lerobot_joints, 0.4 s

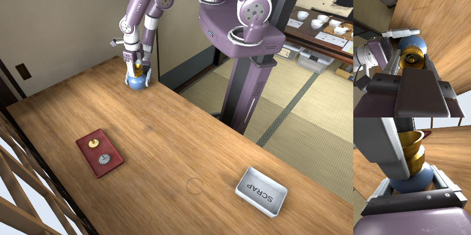R joints 0 70 64 31 -74 -69 -164, 483 11 29, 34 90 -28, 93 -36 -1, 93. L joints -24 51 25 73 0 31 168, 479 2 93, 0 0 -100, 58 81 0, 60. Torso joints 783. Camera 489 857 694, -17 -64 -75, -97 22 2
{"right_j1.pos": 0.0, "right_j2.pos": 70.2, "right_j3.pos": 63.6, "right_j4.pos": 31.0, "right_j5.pos": -73.9, "right_j6.pos": -69.0, "right_j7.pos": -164.3, "right_grip.pos": 98, "left_j1.pos": -24.0, "left_j2.pos": 51.2, "left_j3.pos": 24.6, "left_j4.pos": 73.1, "left_j5.pos": 0.1, "left_j6.pos": 30.9, "left_j7.pos": 168.2, "left_grip.pos": 63, "t1.pos": 782.8}

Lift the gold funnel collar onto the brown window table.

{"right_j1.pos": 0.0, "right_j2.pos": 70.2, "right_j3.pos": 63.5, "right_j4.pos": 31.0, "right_j5.pos": -73.9, "right_j6.pos": -68.9, "right_j7.pos": -164.2, "right_grip.pos": 88, "left_j1.pos": -24.1, "left_j2.pos": 51.1, "left_j3.pos": 24.7, "left_j4.pos": 73.1, "left_j5.pos": -0.1, "left_j6.pos": 30.5, "left_j7.pos": 167.1, "left_grip.pos": 76, "t1.pos": 782.8}
